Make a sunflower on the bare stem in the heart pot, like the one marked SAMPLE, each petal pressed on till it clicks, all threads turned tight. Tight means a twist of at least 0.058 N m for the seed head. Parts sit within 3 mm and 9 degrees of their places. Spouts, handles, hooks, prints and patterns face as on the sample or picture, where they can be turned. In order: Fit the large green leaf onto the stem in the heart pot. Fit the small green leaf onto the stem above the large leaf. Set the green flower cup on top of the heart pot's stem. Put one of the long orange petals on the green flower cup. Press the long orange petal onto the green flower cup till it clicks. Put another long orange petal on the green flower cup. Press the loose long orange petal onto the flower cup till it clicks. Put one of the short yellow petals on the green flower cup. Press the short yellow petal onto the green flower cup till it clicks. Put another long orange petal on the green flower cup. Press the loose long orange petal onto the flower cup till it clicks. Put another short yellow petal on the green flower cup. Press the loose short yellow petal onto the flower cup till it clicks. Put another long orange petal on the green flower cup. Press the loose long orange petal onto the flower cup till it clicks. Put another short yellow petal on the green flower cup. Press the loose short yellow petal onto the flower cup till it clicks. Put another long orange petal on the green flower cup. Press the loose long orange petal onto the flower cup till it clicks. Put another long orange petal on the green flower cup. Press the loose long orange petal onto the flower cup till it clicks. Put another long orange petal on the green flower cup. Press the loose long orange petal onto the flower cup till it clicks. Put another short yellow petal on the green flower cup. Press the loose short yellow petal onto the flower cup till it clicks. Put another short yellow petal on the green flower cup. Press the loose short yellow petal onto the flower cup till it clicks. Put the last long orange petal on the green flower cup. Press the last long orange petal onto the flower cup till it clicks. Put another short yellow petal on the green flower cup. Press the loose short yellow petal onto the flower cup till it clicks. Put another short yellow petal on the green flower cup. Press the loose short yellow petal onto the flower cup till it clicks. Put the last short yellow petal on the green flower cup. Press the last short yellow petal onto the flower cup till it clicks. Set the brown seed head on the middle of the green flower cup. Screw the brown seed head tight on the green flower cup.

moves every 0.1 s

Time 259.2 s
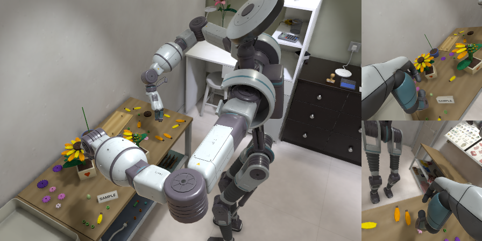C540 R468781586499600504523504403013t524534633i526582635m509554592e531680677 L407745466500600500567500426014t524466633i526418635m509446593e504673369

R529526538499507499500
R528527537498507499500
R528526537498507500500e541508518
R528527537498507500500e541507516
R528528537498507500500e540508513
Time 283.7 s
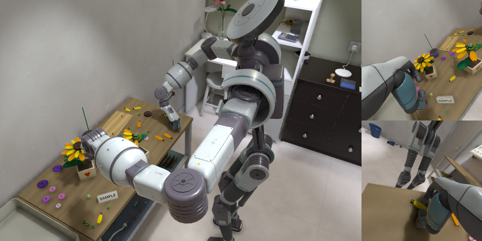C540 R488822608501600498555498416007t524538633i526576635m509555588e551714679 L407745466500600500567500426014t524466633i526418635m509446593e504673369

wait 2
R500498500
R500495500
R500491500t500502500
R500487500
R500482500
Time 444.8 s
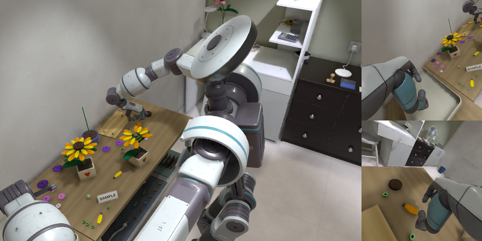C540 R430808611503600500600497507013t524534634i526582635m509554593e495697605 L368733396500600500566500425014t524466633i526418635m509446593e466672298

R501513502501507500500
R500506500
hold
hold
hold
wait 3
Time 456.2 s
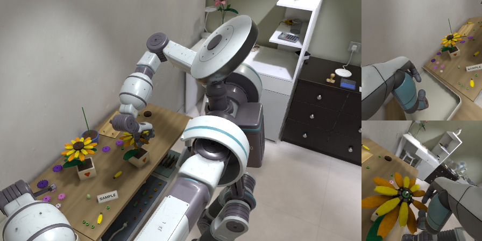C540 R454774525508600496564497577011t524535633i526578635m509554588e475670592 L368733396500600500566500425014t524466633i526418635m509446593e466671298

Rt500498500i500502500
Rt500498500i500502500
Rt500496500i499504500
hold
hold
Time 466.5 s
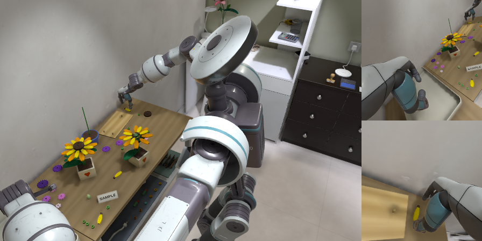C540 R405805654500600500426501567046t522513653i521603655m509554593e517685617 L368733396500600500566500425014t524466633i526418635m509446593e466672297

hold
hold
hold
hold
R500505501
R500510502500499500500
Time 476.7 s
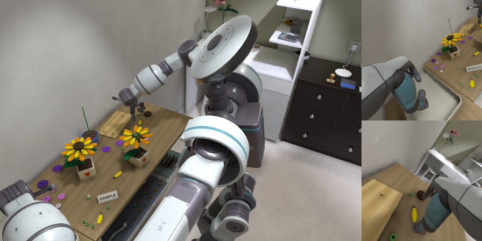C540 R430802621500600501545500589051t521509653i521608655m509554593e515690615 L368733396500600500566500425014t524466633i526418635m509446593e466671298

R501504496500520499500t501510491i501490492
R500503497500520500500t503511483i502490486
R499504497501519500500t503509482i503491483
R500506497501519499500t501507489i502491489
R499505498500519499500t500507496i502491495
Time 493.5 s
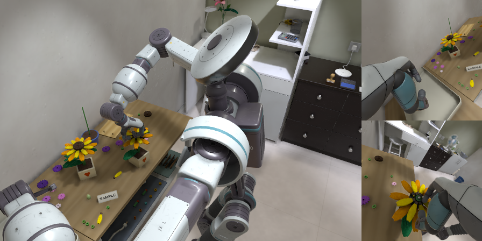C540 R437769527490599494586512550014t524534633i526582635m508554592e478665594 L368733396500600500566500425014t524466633i526418635m509446593e466671298

R501507501
R501509501
R500509501
hold
Ri499502502
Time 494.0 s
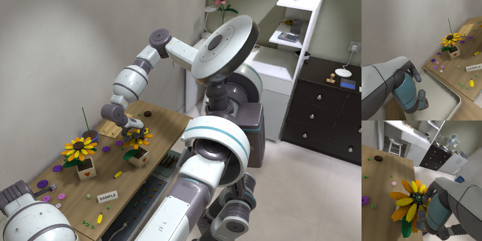C540 R437771528490599495586512550013t524534633i526581633m508554592e477666594 L368733396500600500566500425014t524466633i526418635m509446593e466671298

Ri499503503
hold
Ri499503504
Ri499504504
R499507501
R500509501i499505504
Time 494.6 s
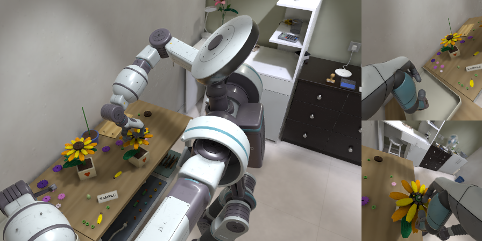C540 R437770528490599495586511550013t524534633i526580634m508554592e477666594 L368733396500600500566500425014t524466633i526418635m509446593e466671298

Ri499505505
hold
Ri498507506
Ri498508506
R499508501i498509507
R499504501
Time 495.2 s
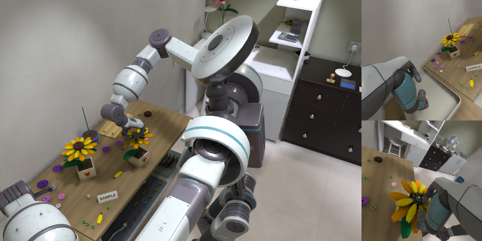C540 R438770528490599495586511550013t524534633i526580634m509554592e477665594 L368733396500600500566500425014t524466633i526418635m509446593e466671298

R499498501i498509507
R500488501i498509505
R501480501
R501479501i500500499e506485503
R501485500i501495496
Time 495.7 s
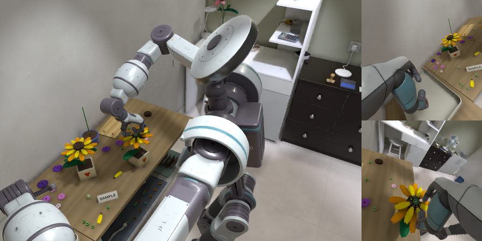C540 R438762528489599494586512550017t524534633i524588639m508554592e480661596 L368733396500600500566500425014t524466633i526418635m509446593e466671298

Ri501494496
Ri501496497
R499501500
hold
hold
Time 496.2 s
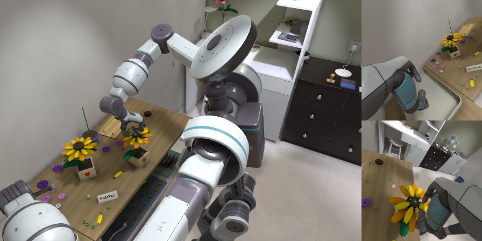C540 R437761528489599494586512550014t524534633i526583635m508554592e480660596 L368733396500600500566500425014t524466633i526418635m509446593e466671298

hold
hold
hold
hold
R500502500
hold
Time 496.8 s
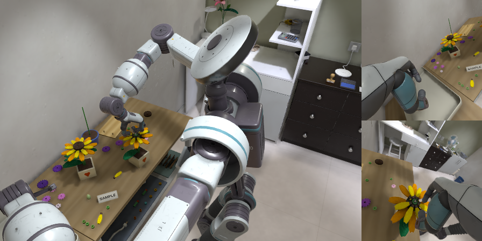C540 R437761528489599494586512550014t524534633i526583635m508554592e480660596 L368733396500600500566500425014t524466633i526418635m509446593e466671298

hold
hold
R499495498500501500500
R498492495
R494493484500503499500
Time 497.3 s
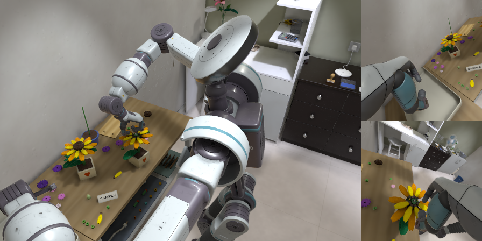C540 R437759526489599494586512549014t524534633i526583635m508554592e479659595 L368733396500600500566500425014t524466633i526418635m509446593e466671298

R489498472501505498500
R484506461501506498500
R481514454501506498500e464512464
R480520452501507498500e463516460
R480522452501508499500e466519460
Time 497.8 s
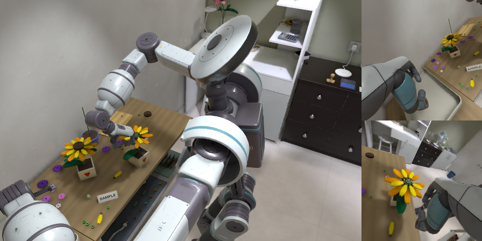C540 R428765504493600497592508539014t524534633i526583635m508554592e463664579 L368733396500600499566500425014t524466633i526418635m509446593e466671298

R481524453500508499500e470523460
R482524454500507499500e473523460
R482525454500507499500e476524459
R482528454500508498500e478526458
R481527455500508499500
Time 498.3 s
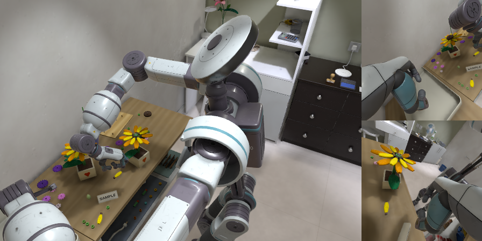C540 R418778480496600499597504525014t524534633i526583635m508554592e448677556 L368733396500600499566500425014t524466633i526418635m509446593e466671298

R481528455500507499500
R482529456500507499500
R482529456500508499500
R482530456500508499500
R482530457499507499500e498543457
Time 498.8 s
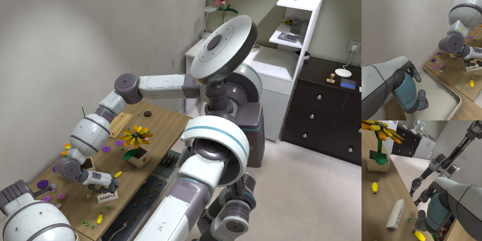C540 R408794456500600500599500511014t524534633i526583635m508554592e441693531 L368733396500600499566500425014t524466633i526418635m509446593e466671298

R482531457499507500500e505555458
R483532460500507500500e510558456
R485528466500506500500e512549456
R488525473500506500500e512539462
R492519482500504501500e509525473
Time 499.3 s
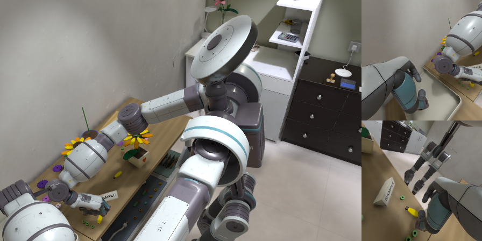C540 R401808437504600500600496499014t524534633i526583635m508554592e445719507 L368733396500600500566500425014t524466633i526418635m509446593e466671298

R496514491500502501500e506515485
R497506498e503506495
hold
hold
R500500501
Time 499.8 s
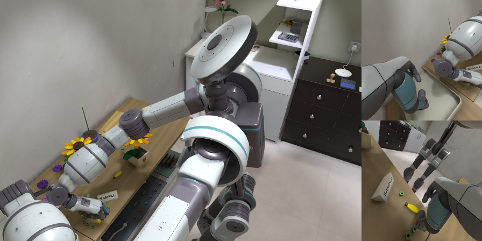C540 R400810436503600500600497499014t524534633i526583635m508554592e447723503 L368733396500600500566500425014t524466633i526418635m509446593e466671298

hold
hold
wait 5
R500503501500501500500
R500508503
R501515504500502500500
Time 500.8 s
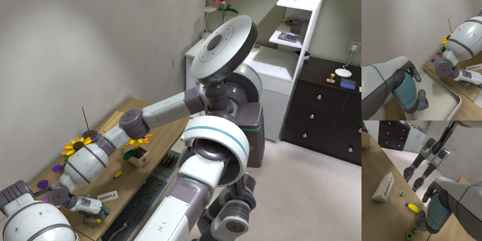C540 R400812436503600500600497498014t524534633i526583635m508554592e447723503 L368733396500600500566500425014t524466633i526418635m509446593e466671298

R502519504500503500500
R502518503
R501515502500501500500
R500511500
R500509500
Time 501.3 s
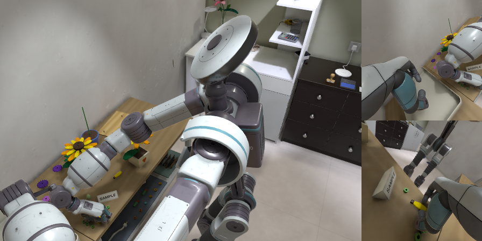C540 R401820438503600499600497495014t524534633i526583635m508554592e449727501 L368733396500600500566500425014t524466633i526418635m509446593e466671298

hold
hold
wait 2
R500501500i500498500
Rt500503500i501495500
hold
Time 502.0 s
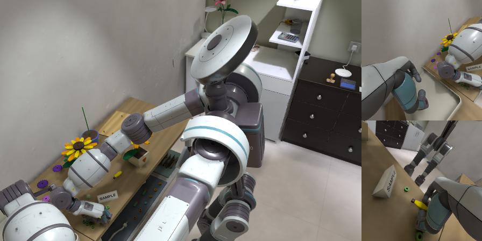C540 R401822438503600500600497495012t524534633i526581635m509554592e450728500 L368733396500600500566500425014t524466633i526418635m509446593e466671298

R500500500t500504500i501495500
Ri500495500
Rt500502500i500495500
Rt500498500i500499500
Rt500499499i500500499m500500498
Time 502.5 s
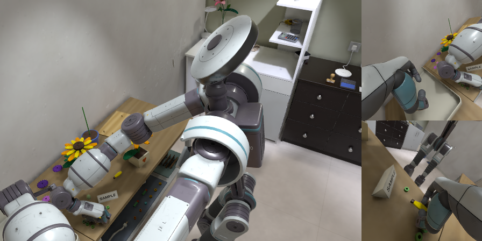C540 R401822438503600500600497495007t524537633i526575636m509554592e450728501 L368733396500600500566500425014t524466633i526418635m509446593e466671298

Rt500502499i500498499m500500497
Rm500500497
Rt500502500m500500498
hold
Rm500500499
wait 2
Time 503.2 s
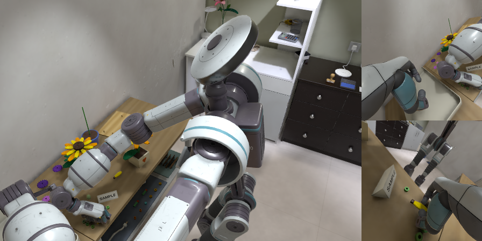C540 R401822438503600500600497495007t524537633i527574635m509554588e450728501 L368733396500600500566500425014t524466633i526418635m509446593e466671298

R500497500
R500494500
R500490500
R500488500
R500483500
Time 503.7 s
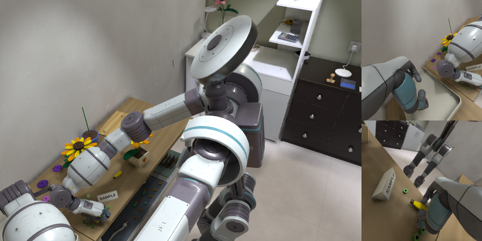C540 R401818438503600500600497495007t524537633i527574635m509554588e449726503 L368733396500600500566500425014t524466633i526418635m509446593e466672298

R500479500
R500482500
R500489501
R500495500
hold
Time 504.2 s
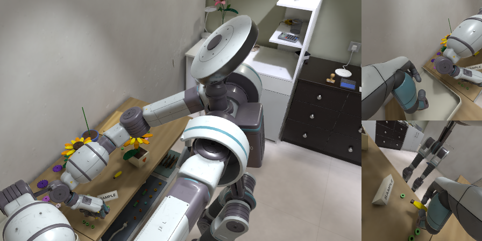C540 R401810438503600500600497495007t524537633i527574635m509554588e447723507 L368733396500600500566500425014t524466633i526418635m509446593e466672298

hold
hold
R501495501500499500500
R502490503500497500500
R504482509500493500500
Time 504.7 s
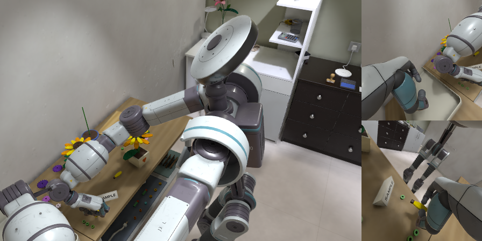C540 R401807439502600500600498498007t524537633i527574635m509554588e447722508 L368733396500600500566500425014t524466633i526418635m509446593e466672298

R509477516500490500500
R514471526499487500500
R518468533499484499500
R520468539499482499500e497474544
R522470541499482499500e494456543
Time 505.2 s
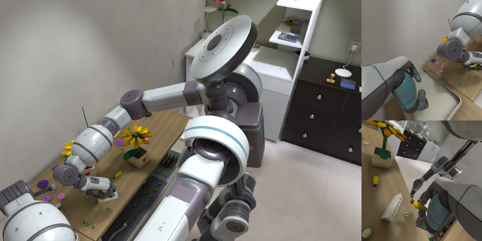C540 R410792454501600498597499526007t524537633i527574635m509554588e445713527 L368733396500600500566500425014t524466633i526418635m509446593e466672298

R523471543500482498500e496451541
R523472543500482498500e501461540
R524474543500482498500e504463539
R524475544500482498500e506458537
R523474545500482498500e510460537
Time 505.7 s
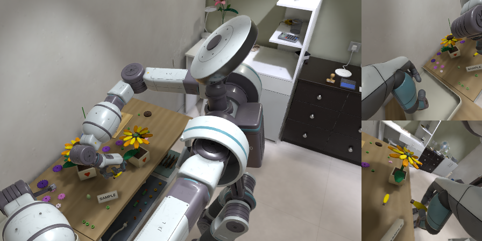C540 R422777477502600499583499556007t524537633i527574635m509554588e446690549 L368733396500600500566500425014t524466633i526418635m509446593e466672297

R525477545500482498500e512460535
R525479545500482498500e511446529
R524477546500482498500e513440527
R524479546500482498500e519455531
R526482547500482498500e524471536
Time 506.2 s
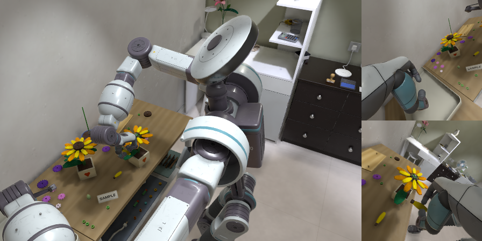C540 R436766501504600499560498580007t524537633i527574635m509554588e454665567 L368733396500600500566500425014t524466633i526418635m509446593e466672298

R525482548500482499500e529476538
R525484548500482499500e532478538
R525489546500482499500e533482536
R524494543501483498500e533487534
R519502534501486499500e526494526
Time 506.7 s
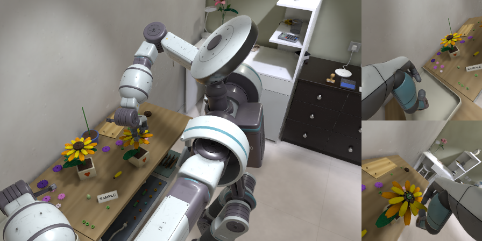C540 R449760525506600500531498595007t524537633i527574635m509554588e472655587 L368733396500600500566500425014t524466633i526418635m509446593e466672298

R513508524501490500500e518499517
R508514513501494499500e507505508
R502511505
R500509501500499500500
R500505500
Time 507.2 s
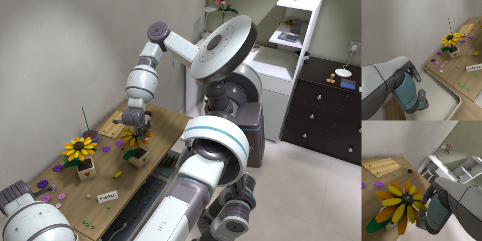C540 R452766530506600501523498597007t524537633i527574635m509554588e476656592 L368733396500600500566500425014t524466633i526418635m509446593e466671298

R501502501
hold
R500501501
hold
R500501500
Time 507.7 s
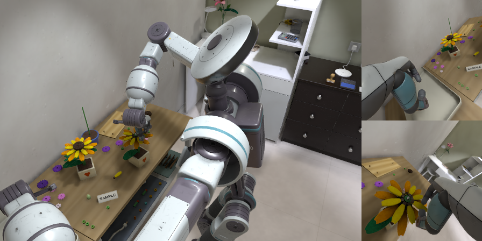C540 R452766531506600501523498597007t524537633i527574635m509554588e477656592 L368733396500600500566500425014t524466633i526418635m509446593e466671298

hold
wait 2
R502502502
R503504503
R504505503
R504505503
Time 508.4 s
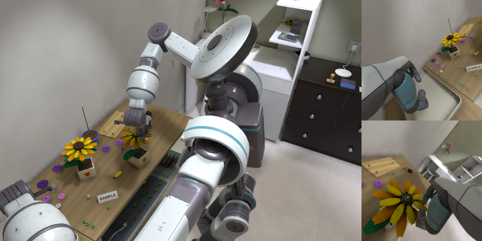C540 R453768531506600501523498597007t524537633i527574635m509554588e477657593 L368733396500600500566500425014t524466633i526418635m509446593e466671298

R503505502
R501505501
R500505501
R500504501
R500503500
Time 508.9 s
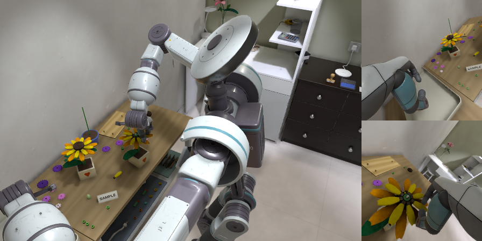C540 R454770532506600501523498597007t524537633i527574635m509554588e477659593 L368733396500600500566500425014t524466633i526418635m509446593e466671298

hold
hold
hold
R499499501
hold
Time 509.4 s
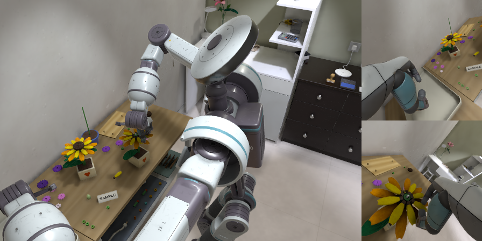C540 R454771532506600501523498597007t524537633i527574635m509554588e477659593 L368733396500600500566500425014t524466633i526418635m509446593e466671298

R499500502
R500501502
R499501502500500499500
hold
R499501500500500499500
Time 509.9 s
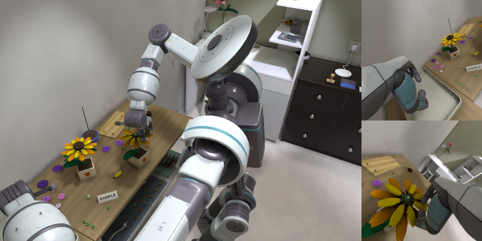C540 R453771533507600501523498597007t524537633i527574635m509554588e478659594 L368733396500600500566500425014t524466633i526418635m509446593e466671298

R499501499
R500501499
R501500499500500499500
R501501500
hold
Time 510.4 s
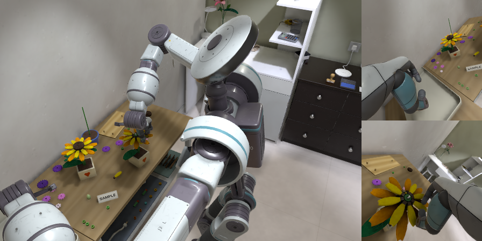C540 R453771533508600501523497597007t524537633i527574635m509554588e477660593 L368733396500600500566500425014t524466633i526418635m509446593e466671298

hold
hold
hold
Ri500499500
Rt499500500i500499500
Rt500499500i500501500
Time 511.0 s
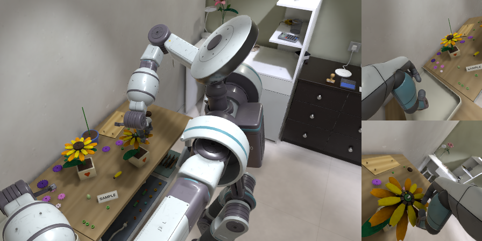C540 R454771533508600501523497597007t524537633i527574636m509554588e477660593 L368733396500600500566500425014t524466633i526418635m509446593e466671298

hold
Rt501498500i500502500
Rt500498500
Rt500495500i499505500
Rt500497500i499506500m500500502
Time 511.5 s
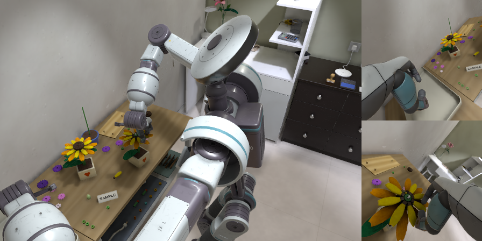C540 R454771533508600501523497597011t524534633i526577636m509554588e477660593 L368733396500600500566500425014t524466633i526418635m509446593e466671298

Rt500499500m500500503
Rt500502500m500500504
R500498500
R500494500
R498490500499500500500
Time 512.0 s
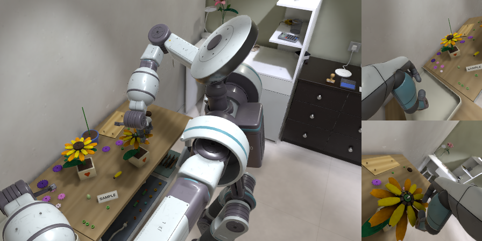C540 R454770533508600501523497597014t524534633i526582636m509554592e477659594 L368733396500600500566500425014t524466633i526418635m509446593e466671298

R495488498498500501500
R489490495496501504500
R482495492493501506500e505496503
R480500491493502507500
R483502492494502506500
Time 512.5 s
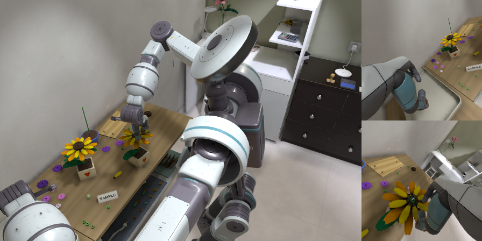C540 R446766530501600492525507597014t524534633i526582636m509554593e480657595 L368733396500600500566500425014t524466633i526418635m509446593e466672298

R489504495496501504500
R495507498497500502500
R499509500
R500508502
R500507502
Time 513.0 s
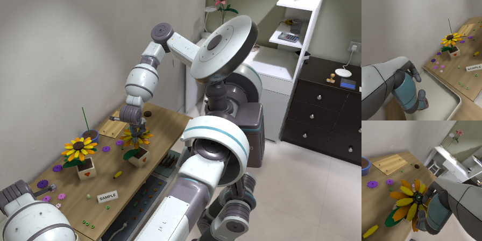C540 R443769528497599488525512596013t524534633i526581635m509554593e480659596 L368733396500600500566500425014t524466633i526418635m509446593e466672298

R500509501
R500509500
R499508500i499504503
hold
Ri499505505
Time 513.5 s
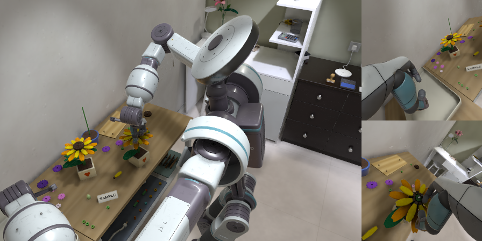C540 R444770529497599489525511596012t524534633i526579632m509554593e480660596 L368733396500600500566500425014t524466633i526418635m509446593e466672298

Ri498506505
R499505500i498507506
R499501500
R499493501i498508506
R499483501
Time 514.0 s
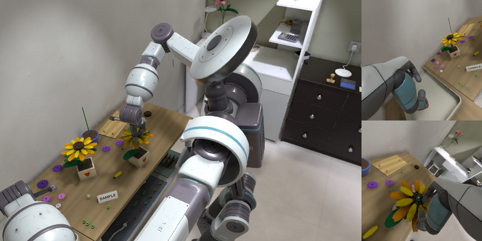C540 R443768529497599489525512596015t524534633i525586638m509554593e480659596 L368733396500600500566500425014t524466633i526418635m509446593e466672298

R500478501e507484502
R501481500i501497498
R501490500500500500500i501495496
R500497500
R499500500
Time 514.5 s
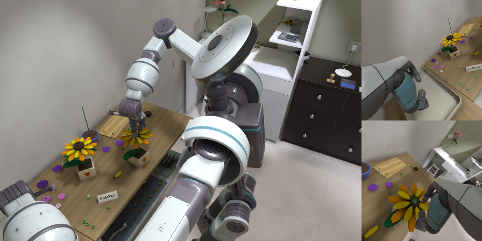C540 R444761529497599488525512596014t524534633i526583635m509554593e483654597 L368733396500600500566500425014t524466633i526418635m509446593e466672297

hold
hold
hold
hold
hold
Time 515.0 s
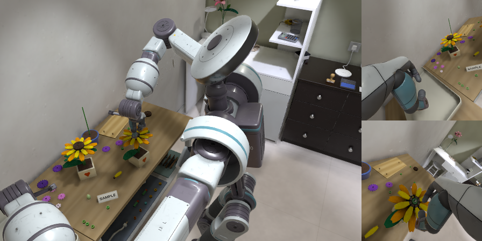C540 R444761529497599488525512596014t524534633i526583635m509554593e483654597 L368733396500600500566500425014t524466633i526418635m509446593e466672298

R500495500500498500500
R500487500500496499500
R500478499501495499500
R500471497501493499500
R501461492501490498500
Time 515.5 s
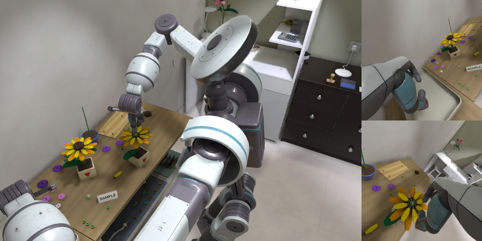C540 R444750528499599489516511598014t524534633i526583635m509554593e485649597 L368733396500600500566500425014t524466633i526418635m509446593e466672298

R502454486501487498500e503469492
R502454478502486498500e497467487
R502460470502487497500e489471481
R501475463501488497500e479480474
R498492461501488498500
